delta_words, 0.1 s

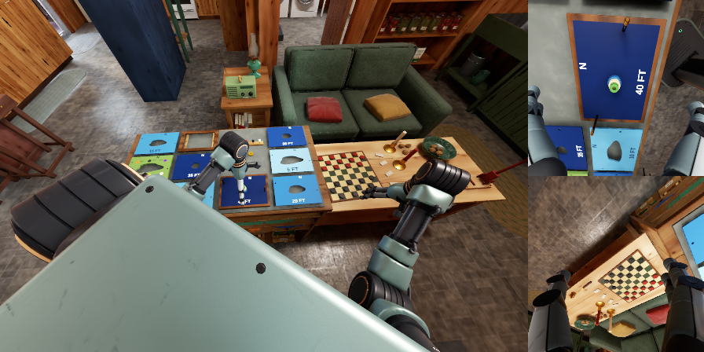R 427 581 242, 8 99 13, -85 0 53, 126, tips 0 -75 146, 12 74 147, -12 74 147. L -93 654 373, 0 100 0, 7 0 -100, 126, tips 0 101 127, 12 -100 130, -12 -102 129. Base. Head 32 58. Camera 757, 0 85 53, 100 0 0

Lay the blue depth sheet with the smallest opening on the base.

R right 0 L left 15 up 1 away 8t500486512i500516510m500517511 B500500500
